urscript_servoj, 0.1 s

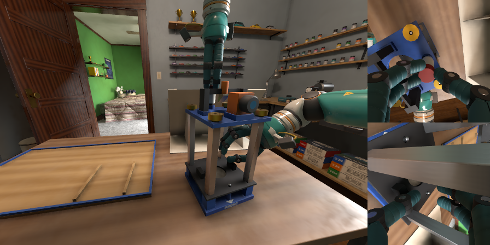R joints 72 33 -56 58 -59 71 97, 528 13 98, -23 78 -58, -17 56 81, 22, tips 0 -20 146, 12 19 146, -12 19 146. L joints 120 42 -94 71 -64 86 59, 543 76 286, 0 0 -100, 99 14 0, 12, tips 0 15 144, 12 -12 145, -12 -17 146. Torso joints 469. Base. Head 19 17. Camera 195 31 285, 90 32 -30, 33 -94 0
servoj([1.2620, 0.5708, -0.9821, 1.0208, -1.0291, 1.2341, 1.6934]) # right
rq_move(211) # right
set_thumb([0.000, -0.020, 0.146]) # right
set_index([0.012, 0.019, 0.146]) # right
set_middle([-0.012, 0.019, 0.146]) # right
servoj([2.0978, 0.7274, -1.6451, 1.2433, -1.1189, 1.4997, 1.0370]) # left
rq_move(230) # left
set_thumb([0.000, 0.015, 0.144]) # left
set_index([0.012, -0.012, 0.145]) # left
set_middle([-0.012, -0.017, 0.146]) # left
set_torso([0.469])
set_base([0.000, 0.000, 0.0000])
set_head([0.3388, 0.3006])

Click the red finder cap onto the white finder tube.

servoj([1.2614, 0.5688, -0.9818, 1.0169, -1.0288, 1.2347, 1.6908]) # right
rq_move(205) # right
set_thumb([0.000, -0.022, 0.146]) # right
servoj([2.0923, 0.7267, -1.6471, 1.2483, -1.1236, 1.4924, 1.0404]) # left
rq_move(255) # left
set_thumb([0.000, -0.008, 0.133]) # left
set_index([0.012, 0.004, 0.138]) # left
set_middle([-0.012, 0.004, 0.137]) # left
set_base([0.000, 0.000, 0.0001])
